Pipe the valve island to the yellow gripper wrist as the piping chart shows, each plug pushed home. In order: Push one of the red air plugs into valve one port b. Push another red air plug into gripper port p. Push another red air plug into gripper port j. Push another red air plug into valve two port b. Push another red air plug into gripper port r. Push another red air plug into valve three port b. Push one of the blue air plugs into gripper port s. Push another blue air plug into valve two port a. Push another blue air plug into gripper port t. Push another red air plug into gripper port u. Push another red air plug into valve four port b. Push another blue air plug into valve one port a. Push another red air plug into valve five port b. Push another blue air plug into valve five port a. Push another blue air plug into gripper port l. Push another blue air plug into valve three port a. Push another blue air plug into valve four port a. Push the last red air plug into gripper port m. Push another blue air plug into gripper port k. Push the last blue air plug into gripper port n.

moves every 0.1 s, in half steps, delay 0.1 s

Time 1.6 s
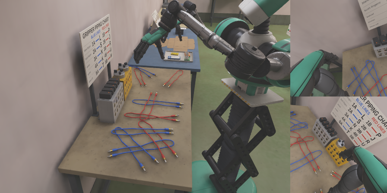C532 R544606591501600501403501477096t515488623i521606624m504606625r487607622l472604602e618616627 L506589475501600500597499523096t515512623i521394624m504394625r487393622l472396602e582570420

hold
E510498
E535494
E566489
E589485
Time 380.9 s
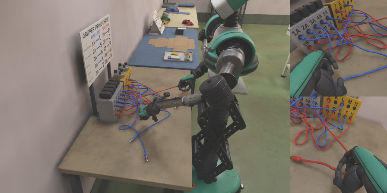C532 R569692577484594469410500545000t518539607i519553609m507545563r490543556l479542551e617617659 L510690498525594524571499430013t518473606i517433608m506457574r490460566l478461560e564599419

R509500502
R498498492498506502500
R480490473495506505500
R457478449491504506500
R438466427489502508500e433550462
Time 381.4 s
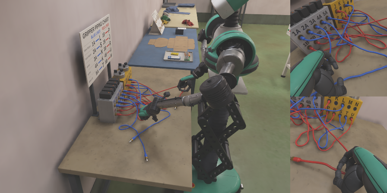C532 R566691573482593467411499546000t518539607i519553609m507545563r490543556l479542550e613622656 L510690498525594524571499430013t518472606i517433608m506457574r490460566l478461560e564599419

R431456410489500508500t503521485i505480484e421554453
R436450407489498506500t502517489i504483488m500500499r500500499e424550446
R448450417489498504500t501513492i503487491l500501499e437540450
R462458434490498502500t501514492l500501500e451528459
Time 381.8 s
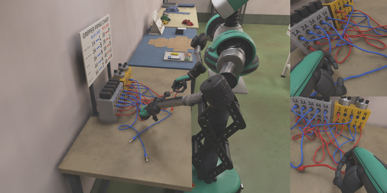C532 R551680552478588458411499545000t518538607i519553609m507545562r490543556l478542550e597632646 L510690498525594524571499430013t518472606i517433608m506457574r490460566l478461560e564599419

R480472459494498501500t501512493i502489492e468514474
R493486483l500500501
Rm500500501 L500500502
R500500500498500500500
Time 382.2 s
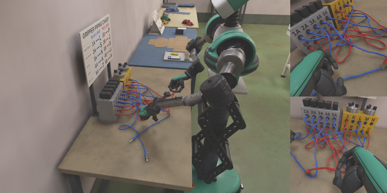C532 R549677547478587456410500544000t519538607i521553609m507545562r490543555l478543550e593634642 L510690498525594524571499430013t518472606i517433608m506457574r490460566l478461560e564599419

hold
hold
R504508499t500511494i500489493r500500501l501499501
R508516498t500505496i500495495m500499503r500498502l501498502
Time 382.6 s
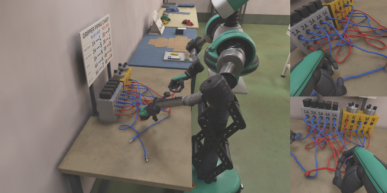C532 R549677547478587455410500544000t519538607i521553609m507545563r490543555l478542550e593634642 L510690498525594524571499430013t518472606i517433608m506457574r490460566l478461560e564599419

R512530500t499496499i499506498m500499506r500499503l501497506
R516540499t498490500i498513499m500498508r500498505l501498507
R518550498t498488502i497514500m499500506r500499505l501499507
R520552496i497509501m499500506r500499503e511512496
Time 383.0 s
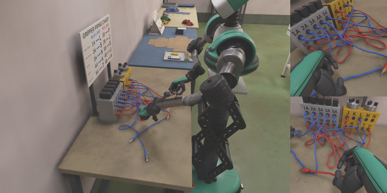C532 R552686546478587455410500544009t517530607i519564608m507543571r490541561l479539558e596637641 L510690498525594524571499430013t518472606i517433608m506457574r490460566l478461560e564599419

R520550496t500497499i498503500r500500502e509510494
R518546498r500500502e509510494
R514536499500498500500i500499500r500500502
R508524498r500500502
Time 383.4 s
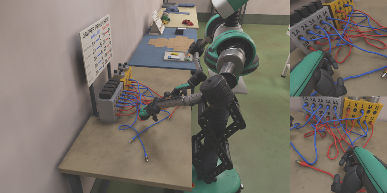C532 R556695546478587455410500544013t517527606i517567608m506544574r490541564l479539560e598639640 L510690498525594524571499430013t518472606i517433608m506457574r490460566l478461560e564599419

R504510499r500500502
hold
hold
hold
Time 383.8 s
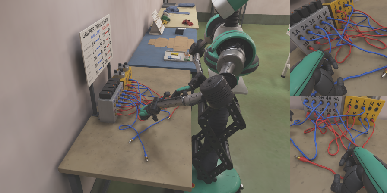C532 R556697546479587455410500543013t517527606i517567608m506544574r490541566l479539560e598639640 L510690498525594524571499430013t518472606i517433608m506457574r490460566l478461560e564599419

R496498491498500500500
R489498478
R482498461496500503500
R475496448495500503500
R471496438495498503500e470522453
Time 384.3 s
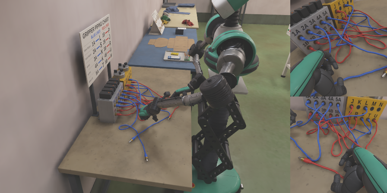C532 R554696540478585453410500543013t517527606i517567608m506544574r490541566l479539560e596643634 L510690498525594524571499430013t518472606i517433608m506457574r490460566l478461560e564599419

R471496436495498503500e467520449
R471494436493498504500e472520451
R474494442493498504500e478518453
R481496457e485512464
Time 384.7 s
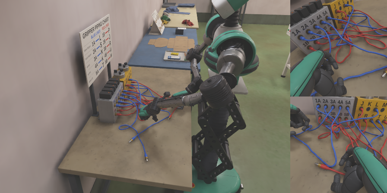C532 R547695524476582448409500542013t517527606i517567608m506544574r490541566l479539560e590647623 L510690498525594524571499430013t518472606i517433608m506457574r490460566l478461560e564599419

R488498472496500503500e489506476
R495498487e496502489
R499498496
hold
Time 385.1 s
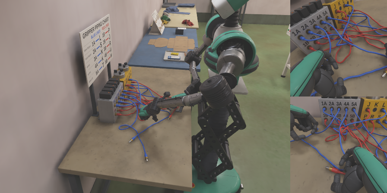C532 R545695521475581447409500542013t517527606i517567608m506544574r490541566l479539560e588648620 L510690498525594524571499430013t518472606i517433608m506457574r490460566l478461560e564599419

R500500500
R500502498
R492508491504500497500
R486516482507502496500
R478524474509502494500
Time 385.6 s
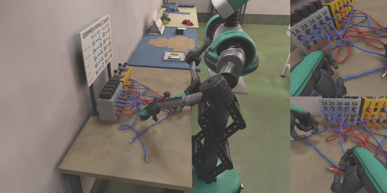C532 R544696519476582448409500542013t517527606i517567608m506544574r490541566l479539560e587649617 L510690498525594524571499430013t518472606i517433608m506457574r490460566l478461560e564599419

R475528468511502494500
R478530474509502496500
R486530482507502496500
R494524493
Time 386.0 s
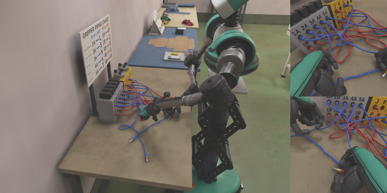C532 R539704513479587455410500543013t517527606i517567608m506544574r490541566l479539560e585651608 L510690498525594524571499430013t518472606i517433608m506457574r490460566l478461560e564599419

R501518504e498500498
R507516517r500499501e501498514
R511516526e507498523
R513516526m501500502
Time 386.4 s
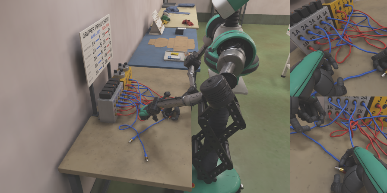C532 R539704514478587456410500543013t517527606i518566607m506544572r490540566l479539560e585650609 L510690498525594524571499430013t518472606i517433608m506457574r490460566l478461560e564599419

R511516524t500502500i500498500
R508516519t500505501i500496501m500500503
R502516512
R504514507t500504500i499502502
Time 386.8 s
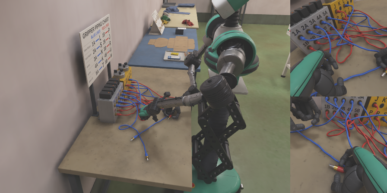C532 R540705518478587455410499543007t517531607i519562606m506543574r490540566l479539560e586650612 L510690498525594524571499430013t518472606i517433608m506457574r490460566l478461560e564599419

hold
Rt500502500
Rt500502500
Rt500502500
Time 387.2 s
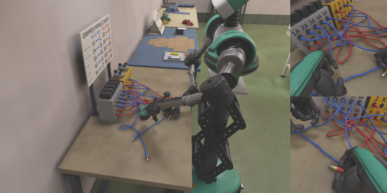C532 R540705518478587455410499543005t517534607i519563606m506543574r490540566l479539560e586650612 L510690498525594524571499430013t518472606i517433608m506457574r490460566l478461560e564599419

Rt500503500
hold
R504510507t500491499i498505502
R504504507t500489499r500501500
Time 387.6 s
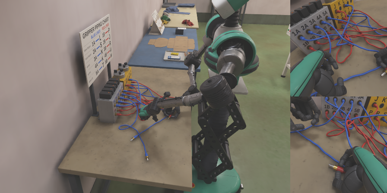C532 R540705518478587455410499543003t517536607i519563606m506544574r490540566l479539560e586650612 L510690498525594524571499430013t518472606i517433608m506457574r490460566l478461560e564599419

R503500505i498506503
R503498504t500498500i498505503
R501498504i498505503
hold
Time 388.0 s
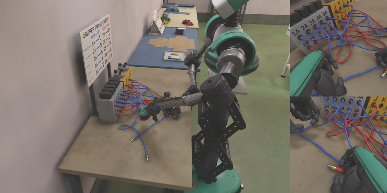C532 R541704518479587456410500543014t517526606i517567608m506543575r490541566l479539560e586650612 L510690498525594524571499430013t518472606i517433608m506457574r490460566l478461560e564599419

R500496502
R500488502
R500486502i499500500
Ri500498498r500499499
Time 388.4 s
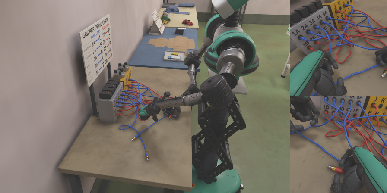C532 R541702518479587456410500543015t517527606i517570609m506543575r490541566l479539560e586650613 L510690498525594524571499430013t518472606i517433608m506457574r490460566l478461560e564599419

Ri501497498
hold
hold
R498500488509500496500r500500501
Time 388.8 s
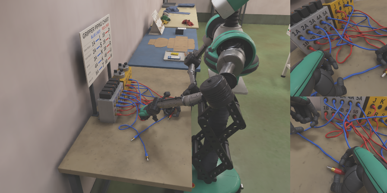C532 R541702519479587455410500543014t517527606i518567608m506543575r490540566l479539560e586650613 L510690498525594524571499430013t518472606i517433608m506457574r490460566l478461560e564599419

R493500477518500490500
R492504471520502490500e474500444
R493510475520502490500
R496514489513500493500
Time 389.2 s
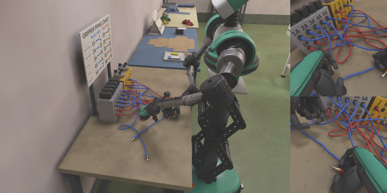C532 R539704513485594469410500544013t517527606i518567608m506543575r490540566l479539560e582650603 L510690498525594524571499430013t518472606i517433608m506457574r490460566l478461560e564599419

R501516504
R507512517
R511510524
R511508526m500500501
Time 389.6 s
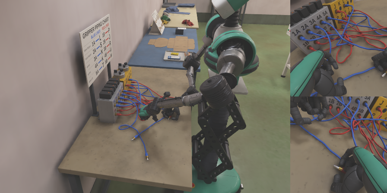C532 R540705517485594470410500544013t517527606i518567607m506543573r490540566l479539560e582650604 L510690498525594524571499430013t518472606i517433608m506457574r490460566l478461560e564599419

R510508520t500502500i499498500
R505510513t500505500i500496500
R500508508
Ri500496500
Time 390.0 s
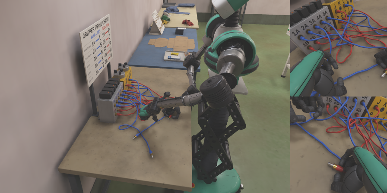C532 R541705518485594470410500544008t518531606i518564607m506543574r490540566l479539560e583650606 L510690498525594524571499430013t518472606i517433608m506457574r490460566l478461560e564599419

Ri500496500
Rt500501500i500496500
Rt500502500i500498500
Rt500503500i499501500
hold
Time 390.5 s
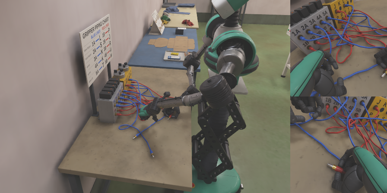C532 R540705519485594470410499544005t518533606i518563608m506543574r490540566l479539560e583650606 L510690498525594524571499430013t518472606i517433608m506457574r490460566l478461560e564599419

Rt500503500
R503506504
R503502505
R503498505t500501500
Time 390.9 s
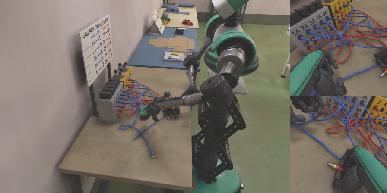C532 R541705518485594470410499544003t518536606i518564607m506543574r490540566l479539560e583650606 L510690498525594524571499430013t518472606i517433608m506457574r490460566l478461560e564599419

Rt500501500
Rt500499500
Rt500503497i501494497m500500499r500501499l500500499
Rt502511493i503486493m500500497r500500497l500500497
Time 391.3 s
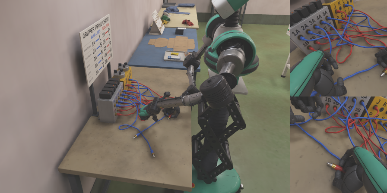C532 R541705519485594470410500544003t518536606i518564607m506543574r490540566l479539560e583650607 L510690498525594524571499430013t518472606i517433608m506457574r490460566l478461560e564599419

Rt503519488i504480489
Rm500500497r500500497
Rm500500497r500500497l501501498
R500500500t502519488i503482489m500500497r500500497l501501498
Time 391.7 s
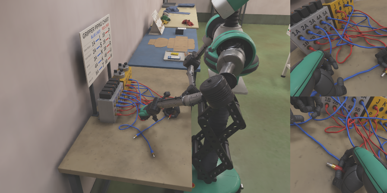C532 R541705519485594470410500544000t518538605i519561607m506543571r490540563l479539557e583650607 L510690498525594524571499430013t518472606i517433608m506457574r490460566l478461560e564599419

R502496502i503481489m500500497r500500497l501501498
R506492509m500500497r500500497l500500498
R510488520t502517489i503483490m500500497l500500498e500494522
R514484530t501513492i501487493m500500497r500501497l500500498e502492532
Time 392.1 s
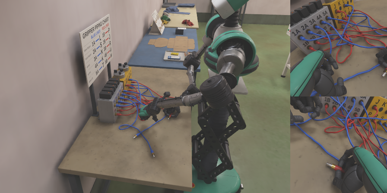C532 R542704521486594470410500544000t518538606i519561608m506543566r490540559l479540554e584650609 L510690498525594524571499430013t518472606i517433608m506457574r490460566l478461560e564599419

R518480537t500508495i501491495m500500497l500501498e506490538
R520472537t501508495r500501498l500501498
R517456531t501509495m500501498r500501499
R507440527500502500500t501511494i502490495l500501499
